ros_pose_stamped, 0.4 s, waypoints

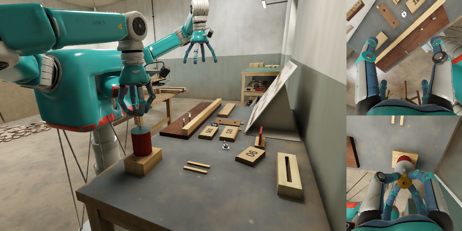R 363 -215 177, -1 0 -100, -65 -76 0, 26, tips 0 -19 122, 20 0 122, 0 20 123, -19 0 123. L 420 241 291, -1 1 -100, 0 -100 -1, 126, tips 0 73 123, 73 0 123, 0 -73 123, -73 0 123. Base. Camera 660 -649 319, -38 87 -30, 92 38 -5
right_pose: {position: {x: 0.3634, y: -0.2154, z: 0.1772}, orientation: {x: 0.938, y: -0.346, z: -0.004, w: 0.000}}
right_gripper: {position: 0.0256}
right_thumb: {thumb_x: 0.0000, thumb_y: -0.0188, thumb_z: 0.1225}
right_index: {index_x: 0.0200, index_y: 0.0000, index_z: 0.1221}
right_middle: {middle_x: 0.0000, middle_y: 0.0202, middle_z: 0.1225}
right_ring: {ring_x: -0.0190, ring_y: 0.0000, ring_z: 0.1227}
left_pose: {position: {x: 0.4205, y: 0.2410, z: 0.2912}, orientation: {x: -1.000, y: 0.001, z: 0.004, w: 0.004}}
left_gripper: {position: 0.1261}
left_thumb: {thumb_x: 0.0000, thumb_y: 0.0727, thumb_z: 0.1231}
left_index: {index_x: 0.0728, index_y: 0.0000, index_z: 0.1231}
left_middle: {middle_x: 0.0000, middle_y: -0.0728, middle_z: 0.1231}
left_ring: {ring_x: -0.0728, ring_y: 0.0000, ring_z: 0.1231}
base: {forward: 0.0000, left: 0.0000, turn_left: 0.000}

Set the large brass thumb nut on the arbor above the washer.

right_pose: {position: {x: 0.3634, y: -0.2149, z: 0.1702}, orientation: {x: 0.938, y: -0.346, z: -0.003, w: 0.000}}
right_gripper: {position: 0.0111}
right_thumb: {thumb_x: 0.0000, thumb_y: -0.0076, thumb_z: 0.1172}
right_index: {index_x: 0.0048, index_y: 0.0000, index_z: 0.1147}
right_middle: {middle_x: 0.0000, middle_y: 0.0035, middle_z: 0.1147}
right_ring: {ring_x: -0.0018, ring_y: 0.0000, ring_z: 0.1143}
left_pose: {position: {x: 0.4203, y: 0.2410, z: 0.2913}, orientation: {x: -1.000, y: 0.001, z: 0.004, w: 0.004}}
base: {forward: 0.0001, left: 0.0000, turn_left: 0.000}
